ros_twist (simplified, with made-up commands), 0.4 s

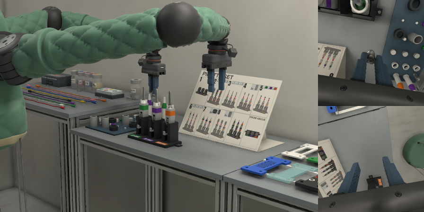R 726 -466 274, 0 0 -100, -100 -7 0, 46. L 836 13 187, 0 1 -100, 0 100 1, 17. Camera -619 -1731 591, 64 74 -20, 76 -65 0

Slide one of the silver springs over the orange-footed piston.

right_twist: {linear: {x: -0.001, y: -0.001, z: 0.000}, angular: {x: 0.00, y: 0.00, z: 0.00}}
right_gripper: {position: 0.046}
left_twist: {linear: {x: -0.073, y: -0.190, z: 0.102}, angular: {x: 0.00, y: 0.00, z: 0.00}}
left_gripper: {position: 0.000}
